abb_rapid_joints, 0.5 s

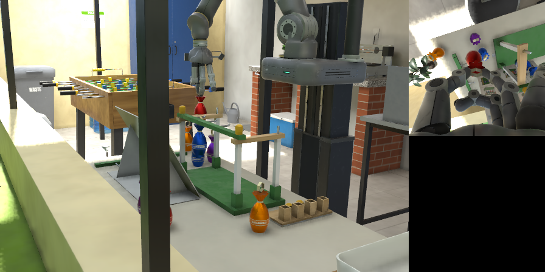R joints 69 22 16 129 -14 38 -134, 299 -312 312, 2 7 -100, 28 96 8, 20, tips 0 -25 177, 30 126 156, 0 19 180, -30 -25 119. Torso joints 935. Base. Camera 1113 1334 551, -44 -87 -23, -89 45 1
MoveAbsJ [69.3,21.5,15.8,129.1,-14.2,38.2,-134.2], vmax, fine, tool0;
g_MoveTo 20.3;
Set_thumb [0.0,-24.7,176.5];
Set_index [30.3,126.1,155.6];
Set_middle [0.0,18.9,180.1];
Set_ring [-30.3,-25.1,118.9];
Set_torso [934.8];
Set_base [0.0,0.0,0.0];

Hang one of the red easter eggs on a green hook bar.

MoveAbsJ [65.4,6.3,21.7,130.0,-12.3,54.6,-137.2], vmax, fine, tool0;
g_MoveTo 5.7;
Set_thumb [0.0,-15.4,174.0];
Set_index [30.3,128.3,153.4];
Set_middle [0.0,3.8,174.8];
Set_ring [-30.3,-25.0,118.9];
